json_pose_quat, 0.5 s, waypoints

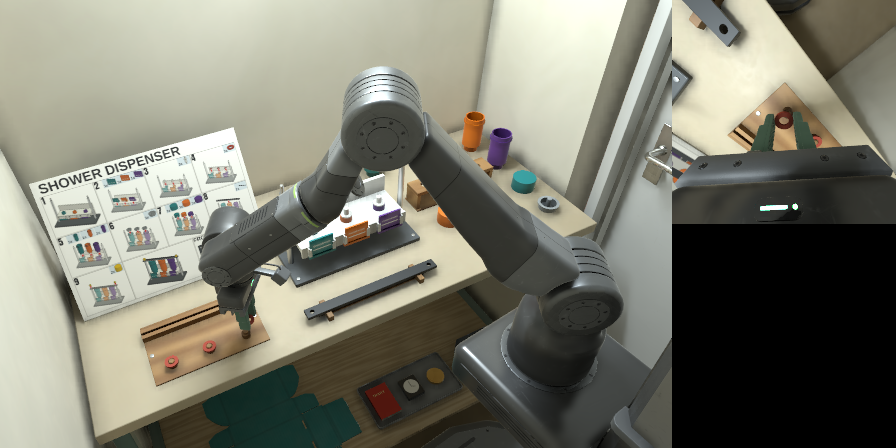R 443 416 58, 0 0 -100, -72 69 0, 25. Base. Camera -230 614 907, 63 -39 -67, -54 -84 -3
{"arm": {"position": [0.443, 0.416, 0.058], "rotation": [0.000, -0.393, 0.920, 0.001], "gripper": 0.025}, "base": [0.000, 0.000, 0.000]}

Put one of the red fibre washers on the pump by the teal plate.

{"arm": {"position": [0.456, 0.296, 0.131], "rotation": [0.000, -0.390, 0.921, 0.000], "gripper": 0.000}}
